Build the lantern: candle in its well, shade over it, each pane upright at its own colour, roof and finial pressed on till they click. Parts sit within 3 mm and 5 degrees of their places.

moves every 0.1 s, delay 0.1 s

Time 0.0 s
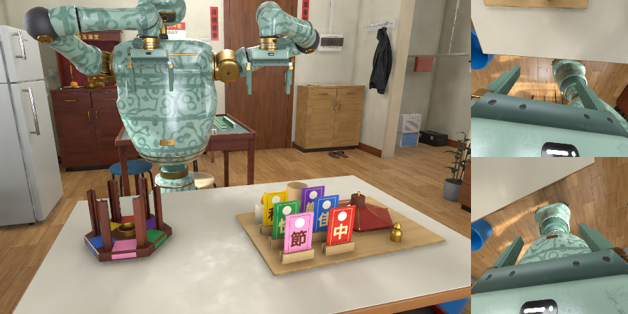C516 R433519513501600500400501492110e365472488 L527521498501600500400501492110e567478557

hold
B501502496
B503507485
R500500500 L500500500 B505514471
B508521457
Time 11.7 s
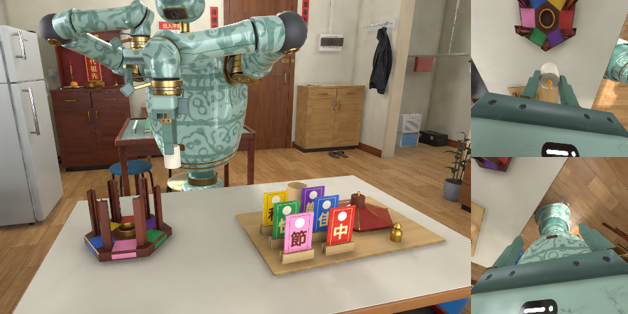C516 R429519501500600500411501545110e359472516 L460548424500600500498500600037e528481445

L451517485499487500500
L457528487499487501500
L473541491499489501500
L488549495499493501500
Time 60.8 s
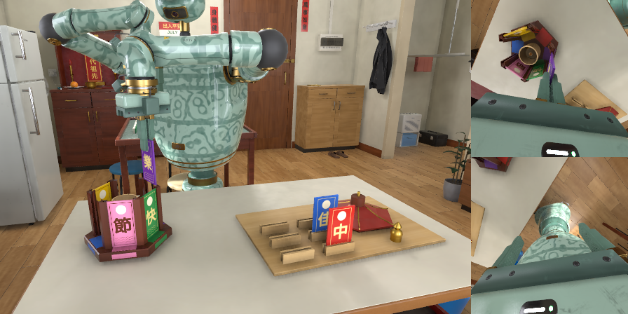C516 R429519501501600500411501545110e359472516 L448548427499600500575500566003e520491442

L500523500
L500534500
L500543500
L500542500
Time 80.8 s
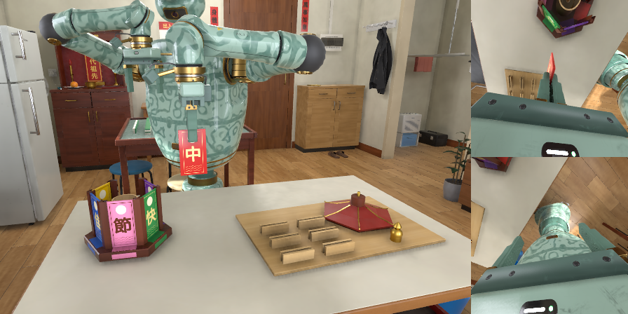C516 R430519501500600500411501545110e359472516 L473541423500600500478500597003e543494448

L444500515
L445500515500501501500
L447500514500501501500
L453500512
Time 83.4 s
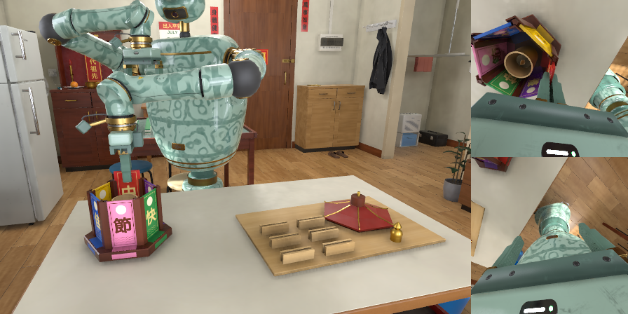C516 R429519502501600500411501545110e359472516 L433571433500600500481500598003e504509441

L500507500
L499502501
hold
hold
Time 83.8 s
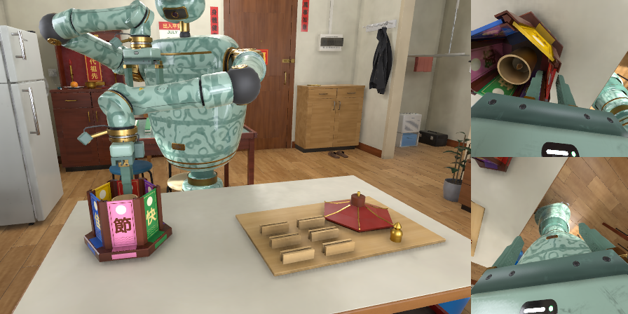C516 R429519501501600500411501545110e359472516 L433576432500600500481500598028e504511442

hold
hold
hold
L501487500
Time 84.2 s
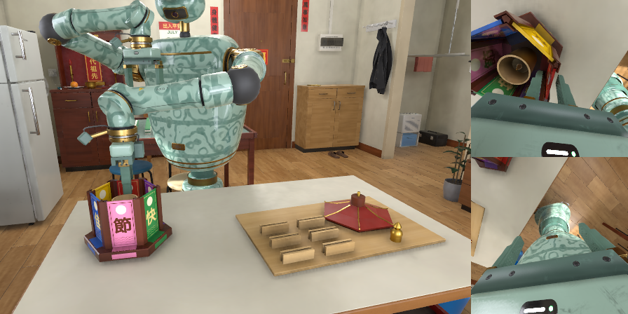C516 R429519501501600500411501545110e359472516 L433576433500600500481500598028e504511442

L501473500
L502460500
L506454501500499500500
L520457502500498500500
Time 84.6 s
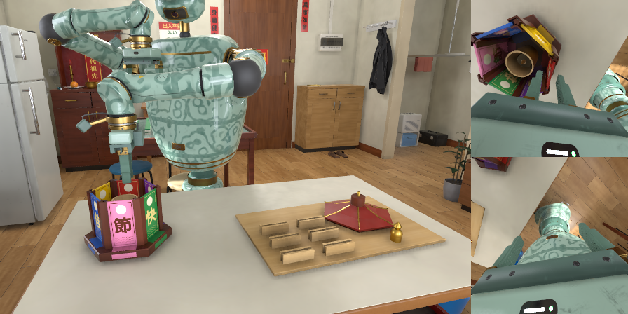C516 R429519501501600500411501545110e359472516 L433566432500600499481501598028e505506441

L536465503500498500528
L548476504
L553485504501499499500
L556492504501499499500
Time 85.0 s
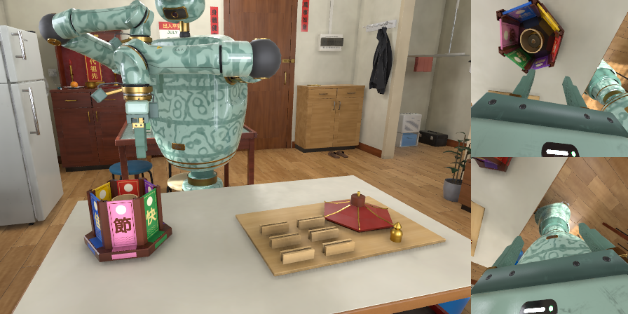C516 R429519501501600500411501545110e359472516 L446551433499600499479501598056e519496441

L556496505501498499500
L557499505
L557502505
L556504505500499500500
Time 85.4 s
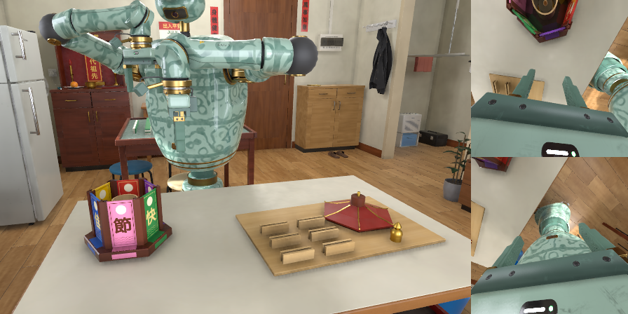C516 R429519501501600500411501545110e358472516 L469549435500600499477501597056e541495447

L556505504500498500500
L556507504
L556508504501499499500
L556509504501498499500
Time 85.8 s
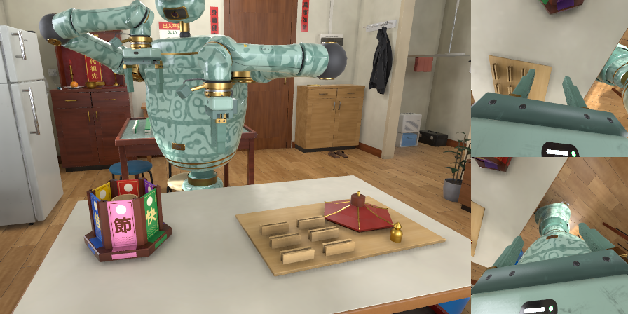C516 R429519501501600500411501545110e359472516 L493551436499600499475501597056e562498459

L556510504
L555511504500499499500
L554512505500499499500
L554513504500498500500
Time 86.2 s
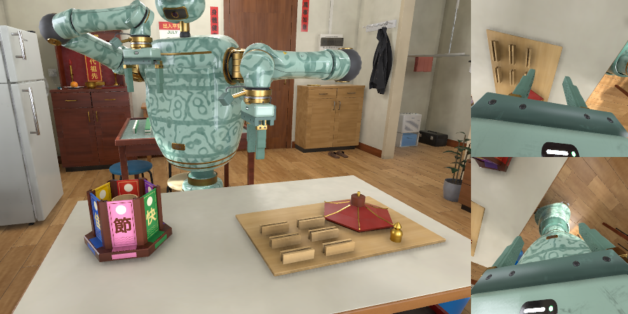C516 R430519501501600500411501545110e359472516 L516555438500600500473500596056e577500477

L554514504
L554514504499499499500
L553515504500499499500e511504535
L553515503500498499500e508505531
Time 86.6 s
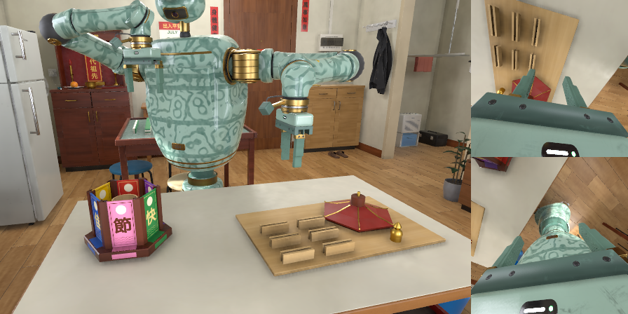C516 R430519501501600500411501545110e359472516 L539561439500600500471500596056e585500495

L552516503e506505528
L552517504499499500500e504507526
L552518504499498500500
L550518503
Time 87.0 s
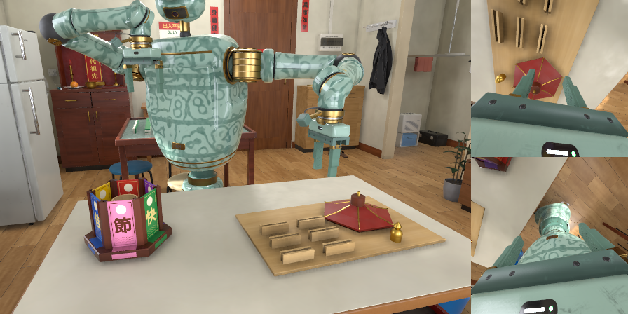C516 R430519502501600500411501545110e359472516 L561568441499600500470500595056e588503507

L545517503500499499500
L534513502e500507505
L522509501
L510504500
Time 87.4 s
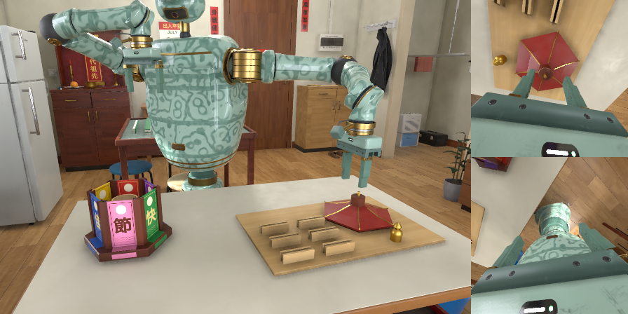C516 R430519502501600500411501545110e359472516 L580575442500600500468499595056e589505512

hold
hold
hold
L500507500
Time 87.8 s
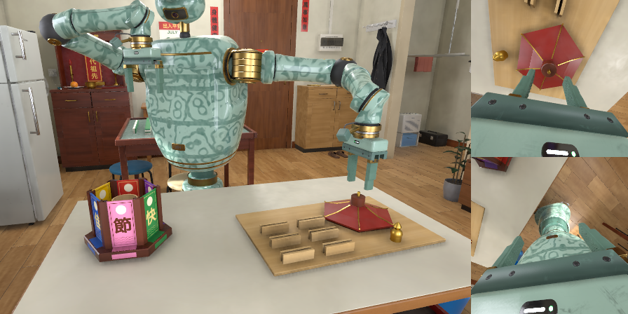C516 R430519502501600500411501545110e359472516 L583576442500600500468500595056e589506513

L501515500
L501522500
L500524500
L500520500
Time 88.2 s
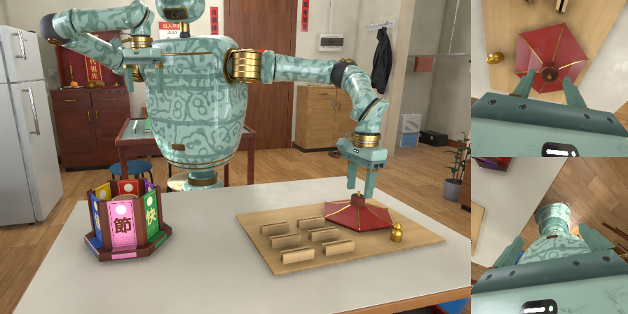C516 R430519501501600500411501545110e359472516 L583583442500600500468500595056e589507511

L500513501e500506499
L500506501e500506501
Le500502501
hold
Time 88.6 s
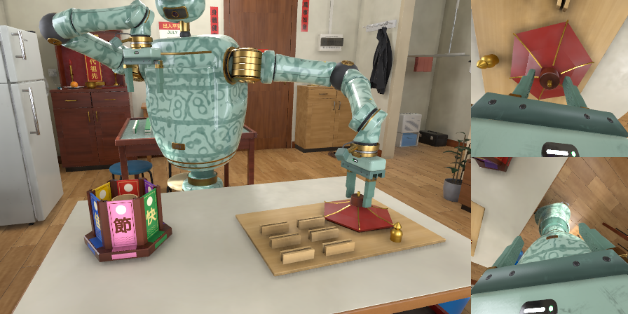C516 R430519502501600500411501545110e359472516 L583588442500600500468500595056e588509510

L500500500
L500500500500499500460
L500499500500499500460
L500499500500500500462
hold
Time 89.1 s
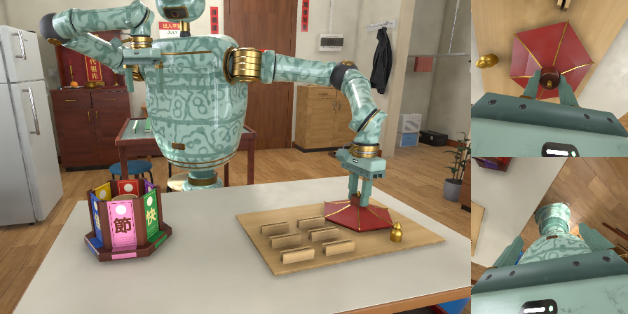C516 R430519501501600500411501545110e359472516 L583588442500600500467500594035e588508510

L500497501
L500487501
L499474500
L494460499
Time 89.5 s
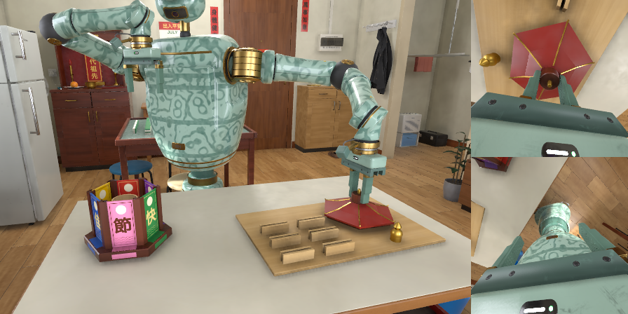C516 R430519501501600500411501545110e359472516 L583585442500600500467500595035e588508510

L488452499e501491506
L476453497500501500500e500492499
L465460494
L456468492
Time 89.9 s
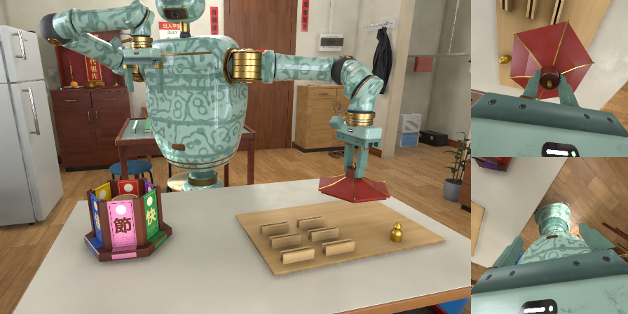C516 R430519502501600500411501545110e359472516 L576566441500600500468500595035e589504512

L450474492
L448480492
L447484491501501501500
L446488491
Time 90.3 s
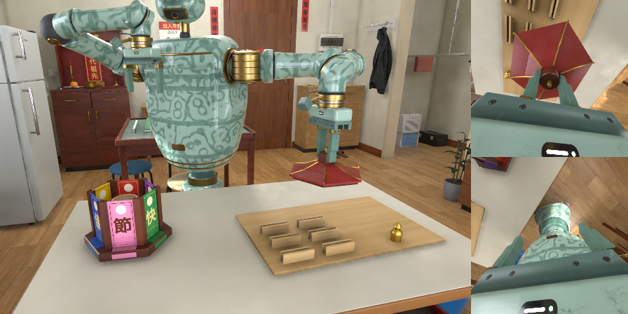C516 R430519502500600500411501545110e359472516 L555556437501600500468501595035e588500504

L446490491
L445491492
L446493491500501500500
L446494491
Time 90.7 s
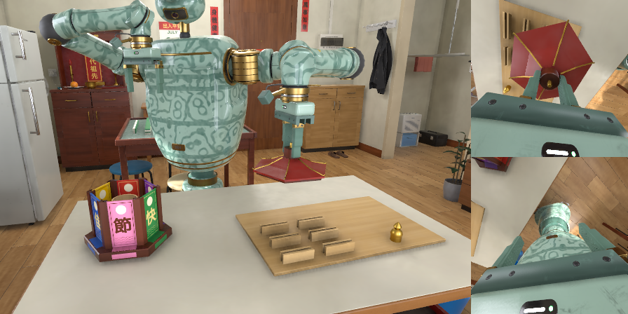C516 R430519501500600500411501545110e359472516 L532553433500600500469500595035e583499488

L446495491e474503456
L446496491e472499458
L446497491e466500459
L446497491500501500500e464500461
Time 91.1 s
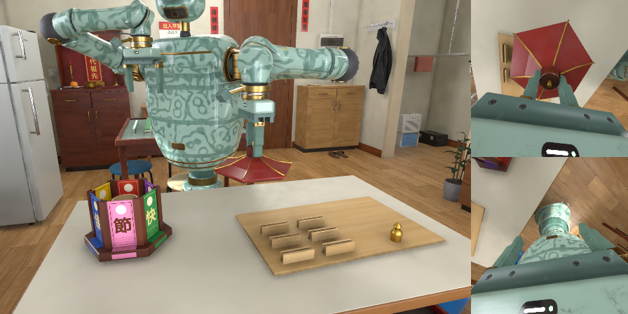C516 R430519501500600500411501545110e359471516 L509551429500600500469500595035e572500470

L446499491
L446498490
L446499491
L446500491
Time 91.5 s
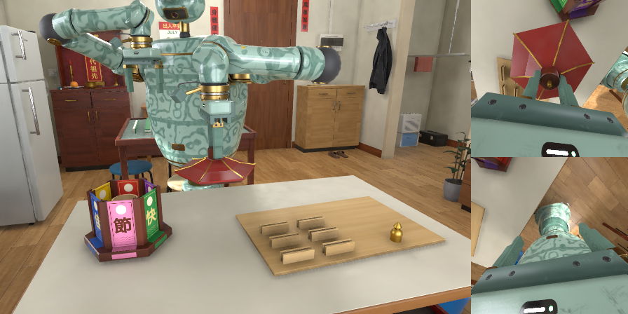C516 R429519501500600500411501545110e359472516 L486551425501600501470500595035e555500454

L446500490499501501500
L446500490
L446501490
L446502490
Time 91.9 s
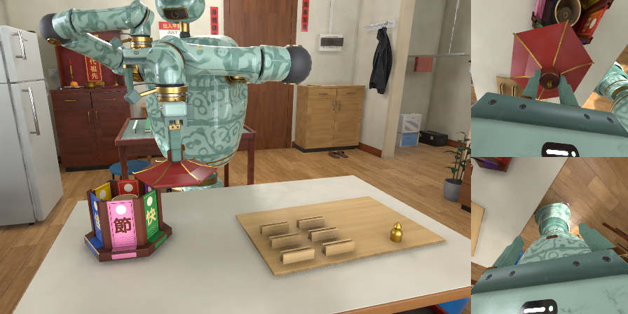C516 R429519501500600500411501545110e359472516 L463551421500600501471500596035e534500444

L448502490
L454502492499501500500
L463501493
L474500495
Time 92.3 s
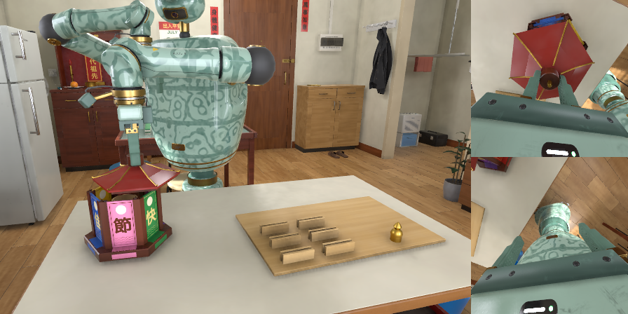C516 R429519501501600500411501545110e359472516 L442553418501600500472500596035e513500441

L484500496
L493500497
hold
hold
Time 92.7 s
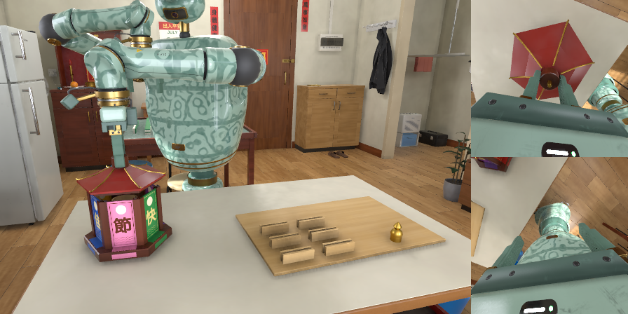C516 R429519501501600500411501545110e359472516 L436553417501600500472500596035e504501441

hold
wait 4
L501502502500500501500
L502505503
L502508502500499501500
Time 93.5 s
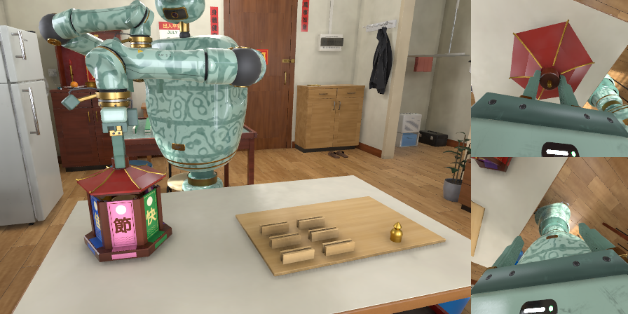C516 R429519501501600500411501545110e359472516 L436554417500600500472500596035e504501441

L501510501
L500511500500500500500
L500510500
L500510501
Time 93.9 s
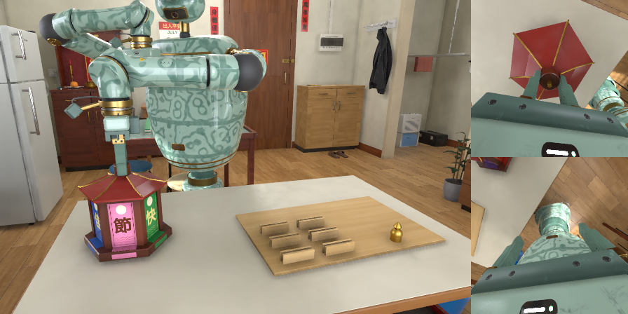C516 R429519501501600500411501545110e359472516 L436558417499600500471500596035e505504441

L500509501
L501512501
L501515501
hold
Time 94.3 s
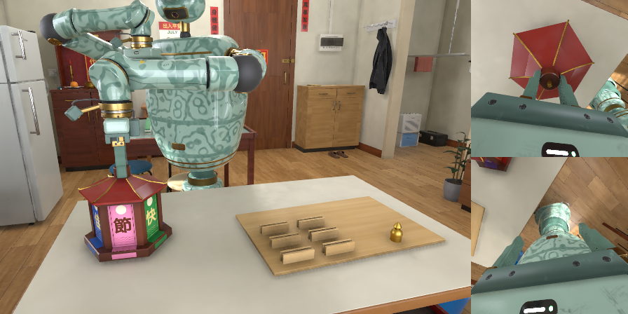C516 R430519502501600499411501545110e359472516 L436559417499600499471500596035e505505441

hold
hold
L501510501
L501506501
L501501501
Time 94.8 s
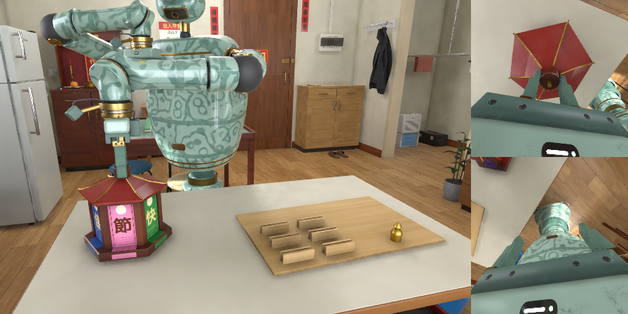C516 R430519502501600500411501545110e359472516 L436559417499600499471501596035e505505441

L501498501
L501497501
hold
hold
L501497501501500499515
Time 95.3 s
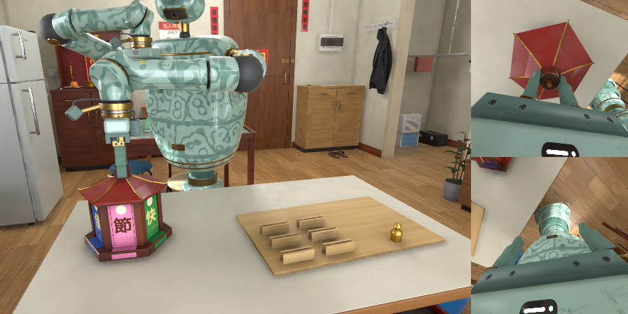C516 R429519501501600500411501545110e359472516 L436559417499600499471501596035e506505441

hold
hold
hold
L500495500
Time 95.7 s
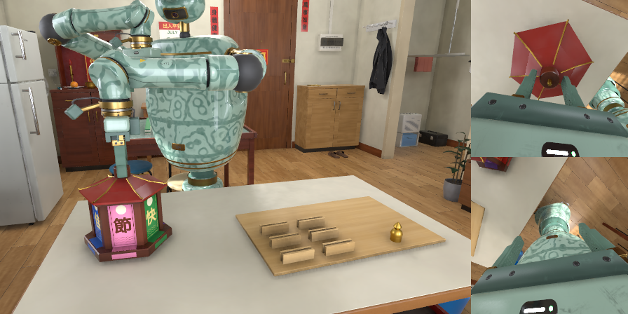C516 R429519501501600500411501545110e359472516 L436558417499600500471500596050e505504441

L500485500
L509481501
L524486501
L539494499
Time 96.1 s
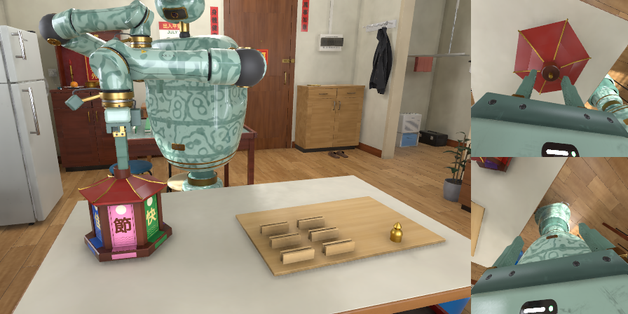C516 R429519502501600500411501545110e359472516 L439553417500600500471500596050e506501441

L549500499
L553505499
L555508499
L555509499
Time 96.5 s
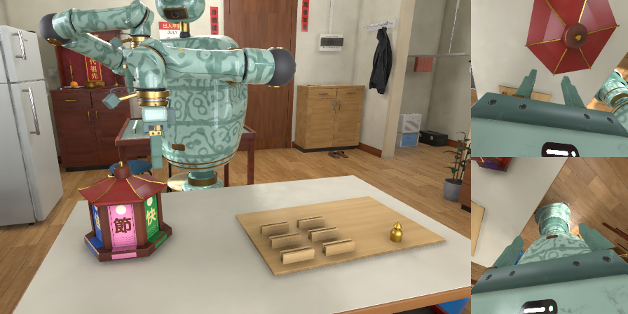C516 R429519501501600500411501545110e359472516 L459553416499600499471500596050e525501442

L554509500
L554509500
L554510499
L554510498
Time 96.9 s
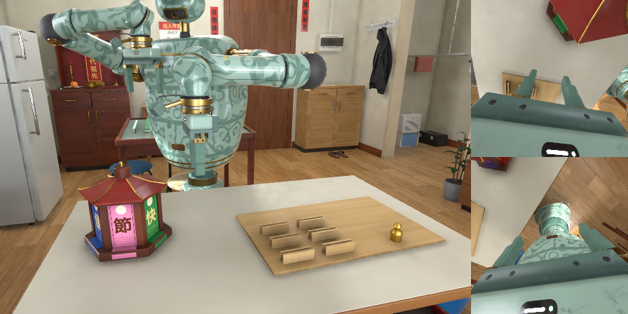C516 R429519501501600500411501545110e359472516 L482557416499600500471500596050e545504448

L554511499
L554511499
L554510499
L554511499
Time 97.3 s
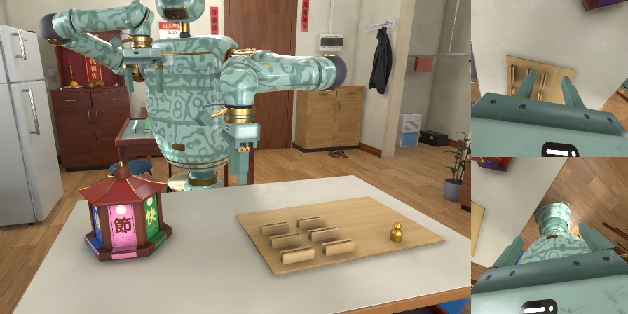C516 R430519501501600500411501545110e359472516 L505562415500600500471500596050e561505458

L553512499
L554511498
L553511498
L554511499
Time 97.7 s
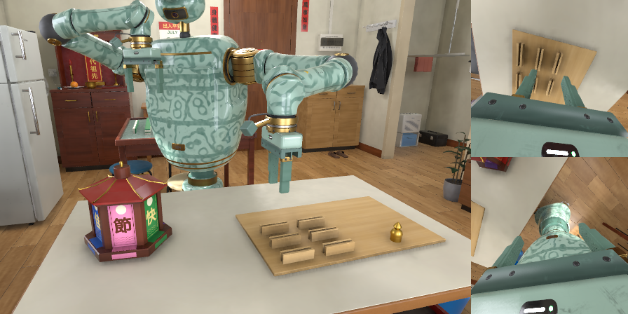C516 R429519501501600500411501545110e359472516 L528567414500600500471500596050e571504469

L553512499499501500500
L553512499
L554512499
L554512499
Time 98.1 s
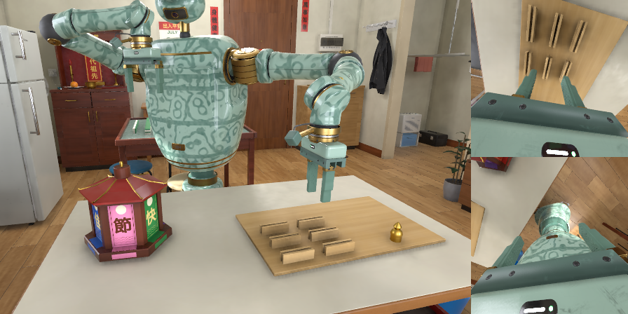C516 R430519501501600500411501545110e359472516 L551572414499600500472500596050e578502478

L554512498
L553511498
L553512499
L552512499
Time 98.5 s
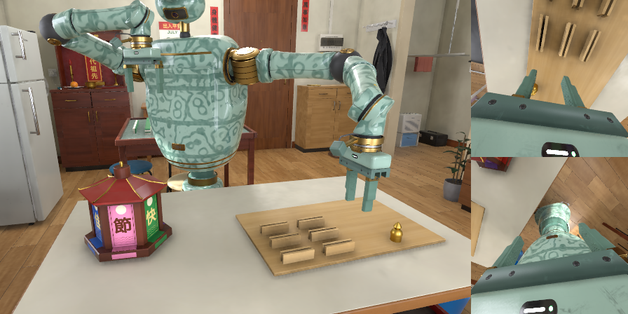C516 R430519501501600500411501545110e359472516 L573578413499600500472500596050e580501481

L550512499499500499500
L540509498
L529506499
L516503499500500499500
